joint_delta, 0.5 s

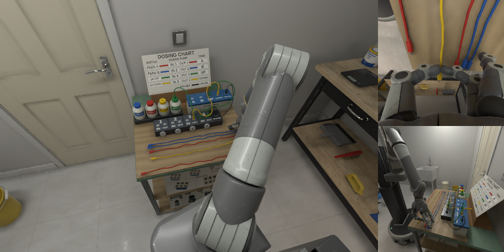R joints 54 50 8 101 -38 32 -16, 413 -452 811, -4 -15 -99, 96 -27 0, 0, tips 0 -12 159, 30 95 177, 0 9 161, -30 101 174. Torso joints 800. Base. Head -28 50. Camera 8 120 1665, 57 -29 -77, -46 -89 0

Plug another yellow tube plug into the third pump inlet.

R418425476465570673685500t500517489i500500500m500475482r500499500
